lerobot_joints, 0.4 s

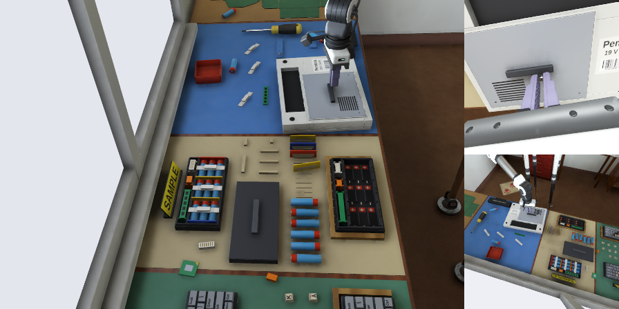R joints 47 108 -112 117 -83 63 -123, 670 50 832, 1 1 -100, 15 -99 0, 8. Torso joints 638. Base. Camera 813 1228 1679, 11 -71 -69, -99 -7 -8
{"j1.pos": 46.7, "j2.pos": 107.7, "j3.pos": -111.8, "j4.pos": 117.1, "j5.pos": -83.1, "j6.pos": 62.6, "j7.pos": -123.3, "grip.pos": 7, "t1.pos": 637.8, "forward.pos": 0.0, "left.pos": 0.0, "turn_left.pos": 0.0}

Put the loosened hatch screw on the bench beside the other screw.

{"j1.pos": 51.0, "j2.pos": 108.5, "j3.pos": -114.1, "j4.pos": 109.9, "j5.pos": -79.4, "j6.pos": 61.6, "j7.pos": -91.0, "grip.pos": 0, "t1.pos": 637.7, "forward.pos": 0.0, "left.pos": 0.0, "turn_left.pos": 0.0}
